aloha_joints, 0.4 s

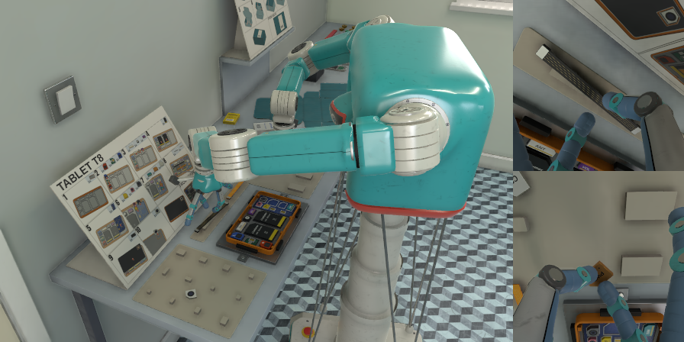R joints 47 48 -71 128 58 -90 -31, 293 -180 62, 0 0 -100, -47 88 0, 6, tips 0 -11 122, 79 0 120, 0 8 121, -79 0 120. L joints 80 14 -94 64 -91 67 42, 475 17 42, -1 0 -100, 91 -41 -1, 15, tips 0 14 123, 96 0 109, 0 -14 123, -95 0 110. Torso joints 511. Base. Camera 195 958 837, 13 -81 -57, -99 -15 -1
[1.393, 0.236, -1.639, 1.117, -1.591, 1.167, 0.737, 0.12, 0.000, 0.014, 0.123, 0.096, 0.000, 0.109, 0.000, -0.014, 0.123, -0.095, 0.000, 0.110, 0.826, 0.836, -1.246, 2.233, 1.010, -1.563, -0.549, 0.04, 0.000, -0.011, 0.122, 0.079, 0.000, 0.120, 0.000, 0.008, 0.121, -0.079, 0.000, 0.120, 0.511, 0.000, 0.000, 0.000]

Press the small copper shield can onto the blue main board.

[1.393, 0.236, -1.639, 1.116, -1.591, 1.167, 0.737, 0.12, 0.000, 0.014, 0.123, 0.096, 0.000, 0.108, 0.000, -0.014, 0.123, -0.097, 0.000, 0.108, 0.731, 0.640, -1.133, 2.179, 0.934, -1.738, 0.239, 0.00, 0.000, -0.004, 0.118, 0.075, 0.000, 0.122, 0.000, 0.000, 0.116, -0.076, 0.000, 0.122, 0.511, 0.000, 0.000, 0.000]
